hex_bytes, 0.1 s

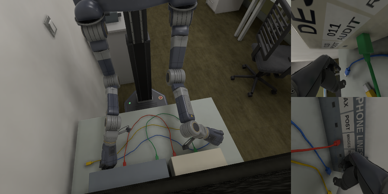R -250 761 84, -59 75 -28, 43 0 -90, 20, tips 15 22 124, 15 71 126, 6 43 74, -10 40 66, -21 39 59. L 329 771 227, 41 76 50, -77 0 64, 19, tips 15 -23 125, 15 -71 125, 6 -43 75, -10 -40 66, -21 -39 59. Base. Camera 812, -5 84 53, 100 6 0

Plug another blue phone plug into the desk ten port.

800800800800800800CB88008008008008008008008008008008008008008008008057F68068077FF808CDF800800800800800800800800800800800800800800800800800800
